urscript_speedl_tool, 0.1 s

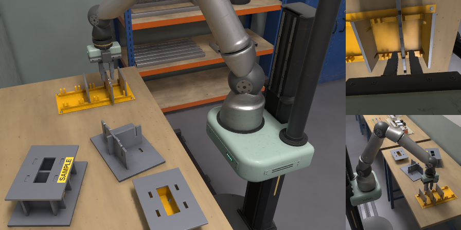R -241 606 1084, 0 100 0, 94 0 35, 22. Base. Camera 696, 0 59 81, 100 0 0

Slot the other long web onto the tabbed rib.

speedl(in_tool([-0.001, 0.001, 0.055, 0.00, 0.00, 0.00]), a=5)
rq_move(204)
set_base([0.000, 0.000, 0.00])
